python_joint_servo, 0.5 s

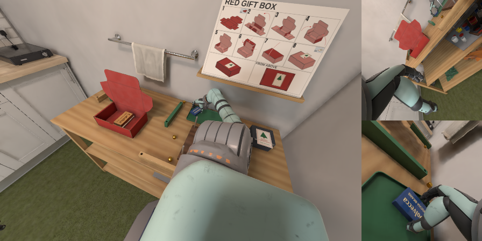R joints -19 48 50 68 87 -69 -22, 190 -759 24, -2 -8 -100, 94 -35 1, 61, tips 13 4 105, 17 77 106, 3 77 105. L joints 38 46 -30 107 93 -75 -11, 482 131 122, 19 -7 -98, -28 95 -12, 63, tips 12 -2 104, 18 -77 106, 3 -78 105. Torso joints 286. Base. Head -66 44. Camera 67 -77 595, 23 -65 -72, -91 -41 7
right.servo_j([-0.339, 0.837, 0.867, 1.181, 1.522, -1.207, -0.376])
right.gripper.move(0.061)
right.move_thumb(0.013, 0.004, 0.105)
right.move_index(0.017, 0.077, 0.106)
right.move_middle(0.003, 0.077, 0.105)
left.servo_j([0.657, 0.797, -0.522, 1.861, 1.614, -1.304, -0.195])
left.gripper.move(0.063)
left.move_thumb(0.012, -0.002, 0.104)
left.move_index(0.018, -0.077, 0.106)
left.move_middle(0.003, -0.078, 0.105)
torso.move(0.286)
base.move(0.000, 0.000, 0.000)
head.move(-1.152, 0.770)

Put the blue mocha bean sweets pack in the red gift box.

right.servo_j([-0.329, 0.832, 0.858, 1.165, 1.508, -1.193, -0.391])
right.gripper.move(0.054)
right.move_thumb(0.013, 0.008, 0.105)
right.move_index(0.018, 0.073, 0.106)
right.move_middle(0.003, 0.071, 0.105)
left.move_thumb(0.013, -0.001, 0.104)
left.move_index(0.018, -0.078, 0.106)
head.move(-1.150, 0.770)
